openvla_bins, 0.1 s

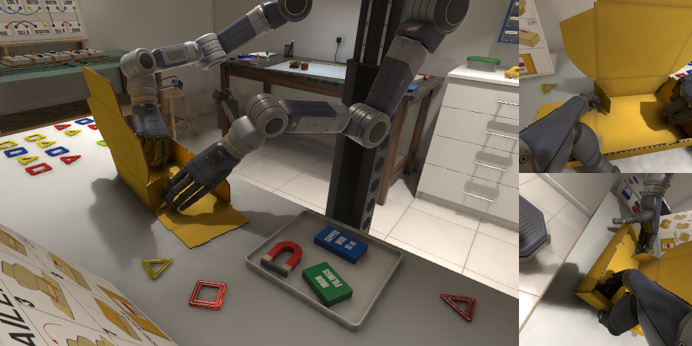R -286 -44 881, -29 81 52, 59 57 -57, 30, tips 12 30 122, 24 80 126, 6 70 124, -9 39 64, -22 40 56. L -152 22 754, -39 47 79, 67 -44 60, 96, tips 17 32 111, 20 -122 113, 4 -122 115, -12 -120 114, -28 -116 94. Base. Camera 1209, 3 -88 -47

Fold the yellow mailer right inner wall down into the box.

128 124 126 125 128 125 85 128 127 129 128 128 128 128 128 128 128 128 129 128 128 129 128 128 128 128 128 128 255 128 128 128 128 128 128 128 128 128 128 128 128 128 128 128 128 128 128
